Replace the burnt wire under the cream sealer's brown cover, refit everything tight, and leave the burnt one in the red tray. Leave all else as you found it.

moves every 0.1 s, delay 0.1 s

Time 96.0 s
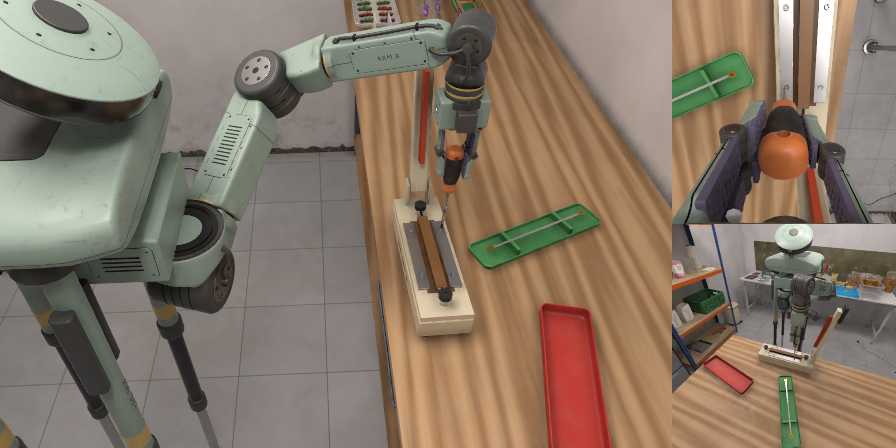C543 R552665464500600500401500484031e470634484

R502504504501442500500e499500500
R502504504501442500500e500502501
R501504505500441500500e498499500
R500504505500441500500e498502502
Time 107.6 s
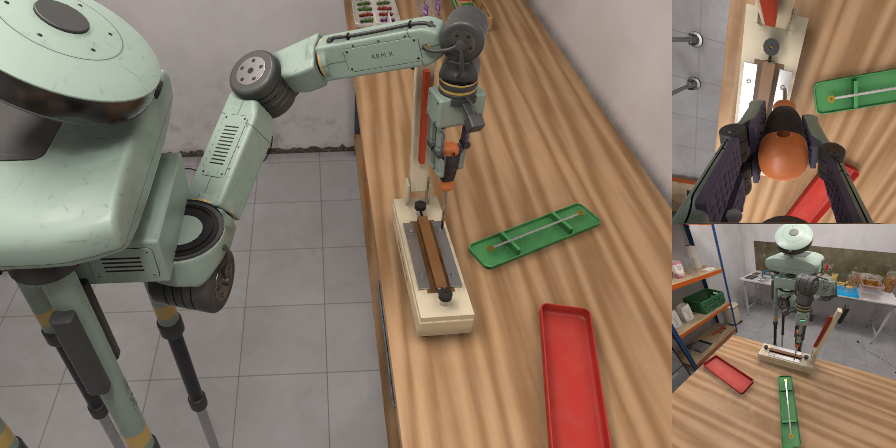C543 R550665468501600500596499529031e467635485

hold
R501498501
R502495501500503501500
R503494500500523501500
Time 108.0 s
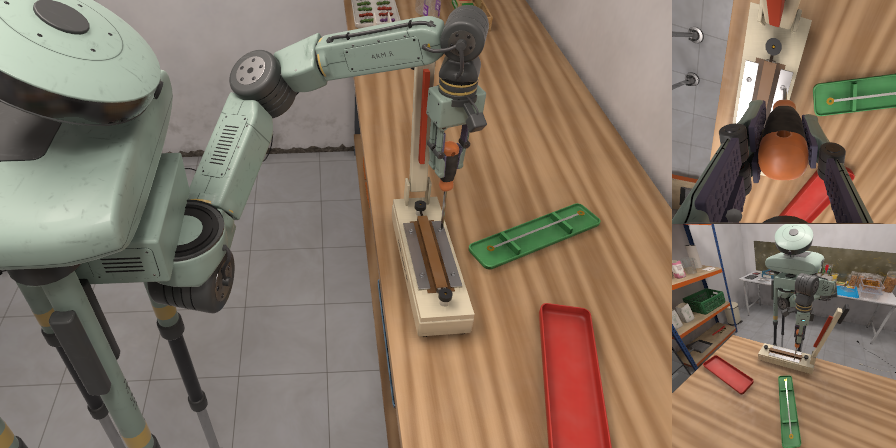C543 R551665468501600500595499531031e467634485

R503496501500545500500e510510503
R504499501500554500500e509511503
R504500500501556500500e510513503
R504500499501557500500e511515503
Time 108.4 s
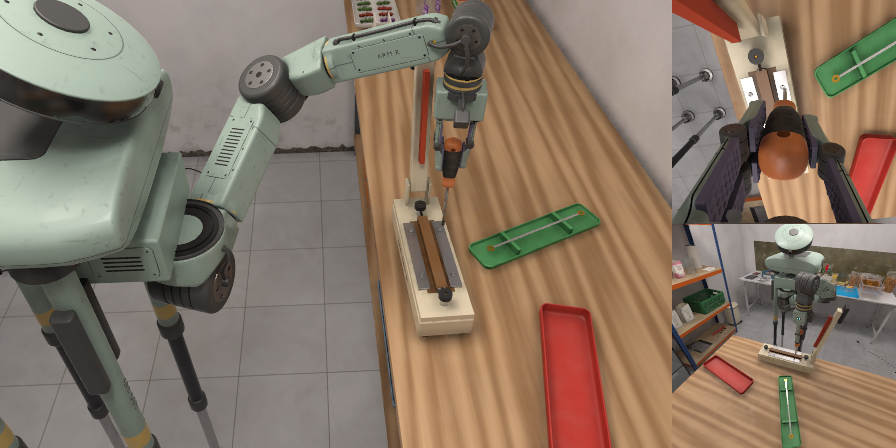C543 R552663468500600500597500476031e471638486

R503500498500557500500e506506500
R503500497500555500500e503499498
R502499496500556500500
R502500496500556500500e506507501
